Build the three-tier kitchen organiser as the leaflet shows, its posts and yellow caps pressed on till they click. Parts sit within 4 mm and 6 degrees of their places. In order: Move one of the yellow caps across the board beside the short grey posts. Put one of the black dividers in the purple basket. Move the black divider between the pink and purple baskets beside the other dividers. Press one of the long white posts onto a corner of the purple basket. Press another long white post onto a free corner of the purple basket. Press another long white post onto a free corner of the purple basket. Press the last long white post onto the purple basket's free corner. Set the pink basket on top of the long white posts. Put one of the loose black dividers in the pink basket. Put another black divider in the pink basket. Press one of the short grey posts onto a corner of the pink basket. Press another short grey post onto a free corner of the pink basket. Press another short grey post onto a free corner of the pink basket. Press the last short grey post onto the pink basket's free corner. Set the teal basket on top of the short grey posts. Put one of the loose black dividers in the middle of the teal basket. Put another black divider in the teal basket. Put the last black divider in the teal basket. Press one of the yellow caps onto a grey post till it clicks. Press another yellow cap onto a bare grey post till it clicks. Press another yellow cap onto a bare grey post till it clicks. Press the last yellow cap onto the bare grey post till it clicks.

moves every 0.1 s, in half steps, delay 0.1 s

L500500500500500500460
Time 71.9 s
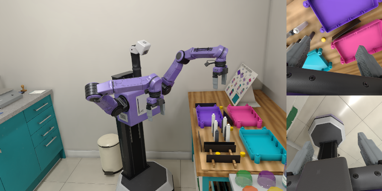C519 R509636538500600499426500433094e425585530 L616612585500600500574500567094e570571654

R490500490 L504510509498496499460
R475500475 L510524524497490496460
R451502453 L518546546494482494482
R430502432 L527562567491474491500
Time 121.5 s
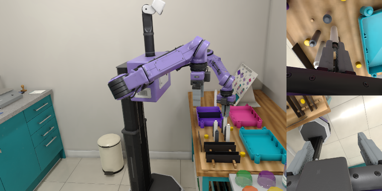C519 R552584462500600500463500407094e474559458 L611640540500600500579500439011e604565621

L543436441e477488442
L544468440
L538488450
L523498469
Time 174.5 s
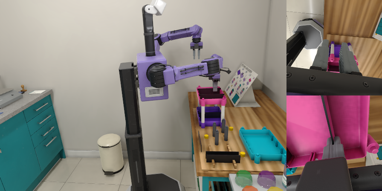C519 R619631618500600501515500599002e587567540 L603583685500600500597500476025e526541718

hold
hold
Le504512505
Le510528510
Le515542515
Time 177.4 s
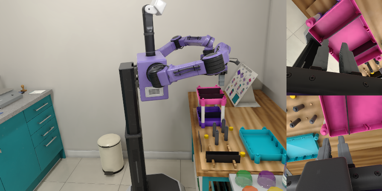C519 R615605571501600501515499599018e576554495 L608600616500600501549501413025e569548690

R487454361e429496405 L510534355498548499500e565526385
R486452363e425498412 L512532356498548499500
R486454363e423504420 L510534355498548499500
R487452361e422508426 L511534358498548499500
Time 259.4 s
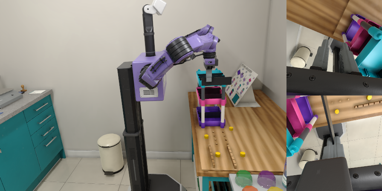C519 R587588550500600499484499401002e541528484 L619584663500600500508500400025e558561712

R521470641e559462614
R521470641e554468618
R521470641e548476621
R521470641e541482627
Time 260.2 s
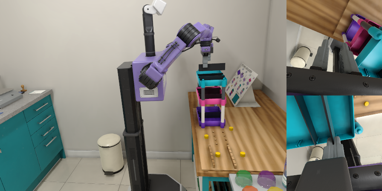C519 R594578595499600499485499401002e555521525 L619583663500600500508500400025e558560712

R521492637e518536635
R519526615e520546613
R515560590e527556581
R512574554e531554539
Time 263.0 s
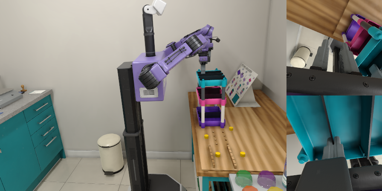C519 R599599622500600500485500401002e564536545 L619584663500600499508499400025e558561712

hold
hold
hold
hold
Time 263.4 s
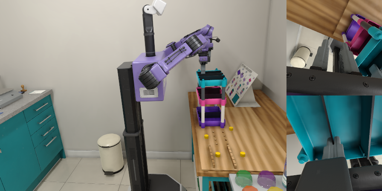C519 R599599622500600500485500401002e564536545 L619584663500600499508499400025e558561712

R500500500500500500516
hold
hold
hold
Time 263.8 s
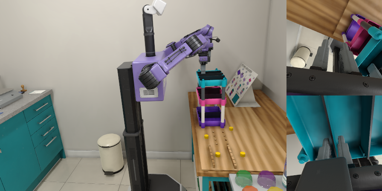C519 R599599622500600500485500401018e564536546 L619584663500600499508499400025e558561712

R500492500
R498470499
R498448487500500500523
R491442454e491466454
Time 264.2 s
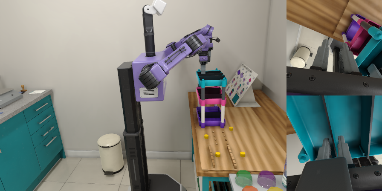C519 R599597622500600500485500401018e563535545 L619584663500600499508499400025e558561712

R483450418e492460414
R477470383e492462380
R473486365e487468365
R472496358e480480360
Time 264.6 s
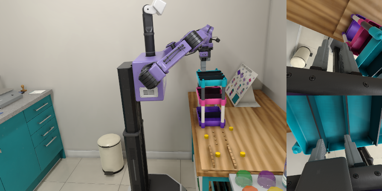C519 R596590609501600500485500401041e562528529 L619584664500600499508499400025e558560712

R471500357e471486361
R471500357e462494364
R471500357e455500369
R471500357e447508371
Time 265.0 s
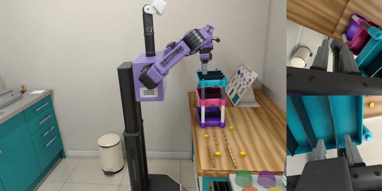C519 R592589586501600500485501401041e556527507 L619584663500600499508499400025e558560712

R471502357499500502500e441516375
R471510357e436526379
R471522361e435536385
R473544369e436548395
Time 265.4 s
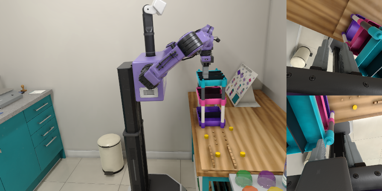C519 R587590563501600501485501401041e546531486 L619583663500600499508499400025e558560712

R475568382e444560406
R480596403e460568424
R484616428e477570442
R491632454e498566462
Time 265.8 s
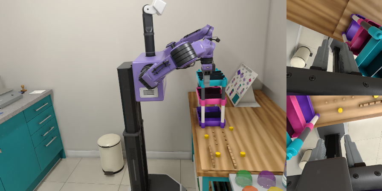C519 R583601545500600501485501401041e539541472 L618583663500600499508499400025e558560712

R495638475e514564478
R499640490e527560492
R497642496e532560499
R498642499e535562503
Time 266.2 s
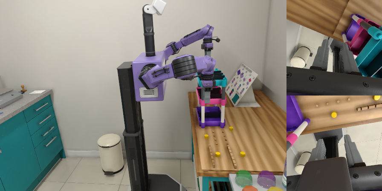C519 R583623540500600500485500401041e542551470 L619583663500600499508499400025e558560712

R498644499e536564506
R500642500e537566511
R500642500e535568512
R500638500e533570515
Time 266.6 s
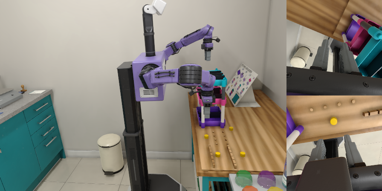C519 R583647540499600500485500401041e548562471 L619583663500600499508499400025e558560712

R500626500e531564519
R500600500e522554514
R500570500
R500538500
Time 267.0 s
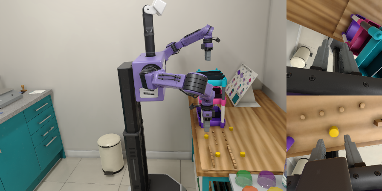C519 R583666540499600500485500401041e552571474 L619583663500600499508499400025e558561712

hold
R500504500
hold
hold
R502514501
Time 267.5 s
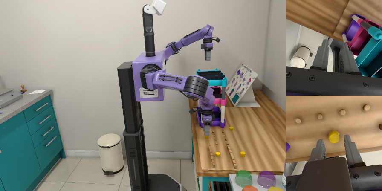C519 R583670540500600500485500401041e552572474 L619584663500600499508499400025e558561712

R502530501
R502540501
R502540501
R500526500
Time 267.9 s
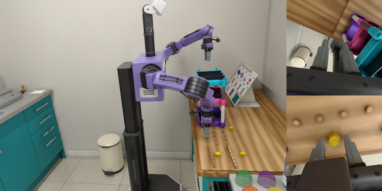C519 R583674540500600500485500401041e554575476 L619584663500600499508499400025e558561712

hold
hold
R500500500500500500460
hold
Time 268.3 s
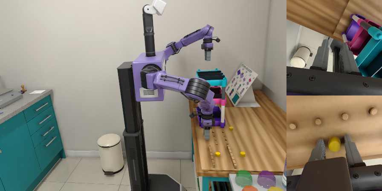C519 R583677540500600500485500401040e554575476 L619583663500600499508499400025e558561712

hold
hold
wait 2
R500476500
R500450500e490478490
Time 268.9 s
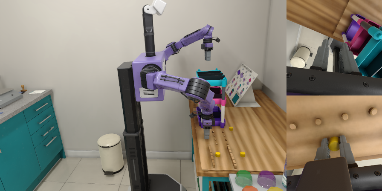C519 R583677540500600500485500401023e554575476 L619584663500600499508499400025e558561712

R500412500e480456482
R499386502e475444479
R499368502e470432479
R499362502e468430480
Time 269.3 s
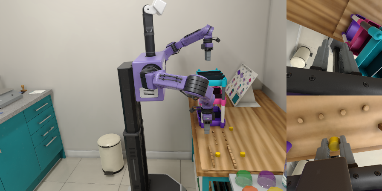C519 R583663540500600500485500401023e550567473 L619584663500600499508499400025e558561712

R500362500e468430487
R500360500e468432492
R500360504e469434495
R500360509499498502500e474436502
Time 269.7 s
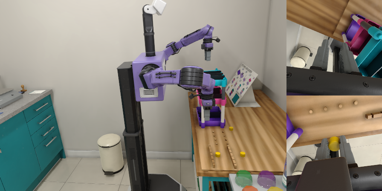C519 R583640540500600500485500401023e545556470 L619584663500600499508499400025e558561712

R501362519499496502500e482438508
R503364529500494500500
R504368543500490500500
R506372556500488500500e508430543
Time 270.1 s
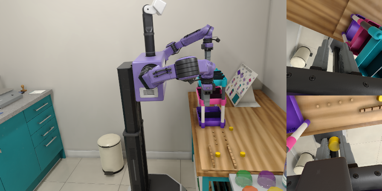C519 R583621543500600500487500401023e542548471 L619583663500600499508499400025e558561712

R506380569499484502500e521434554
R508386582500482500500e527438564
R510394592500478500500e532440574
R511404597500478500500e533446582
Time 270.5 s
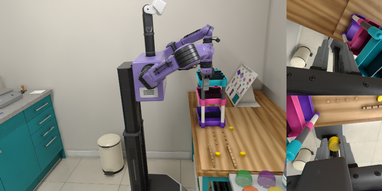C519 R584598555500600499496499400023e546535482 L619583663500600499508500400025e558560712

R510422599500478500500e535456583
R509446593502480501500
R506482569503484499500
R502514538
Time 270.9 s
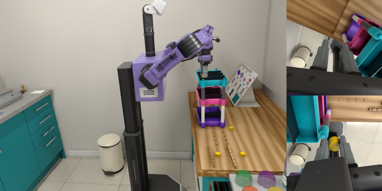C519 R586586570500600499508499400023e551528495 L619584663500600499508499400025e558561712

R501524512
R500518500
R499506497500500500500
hold
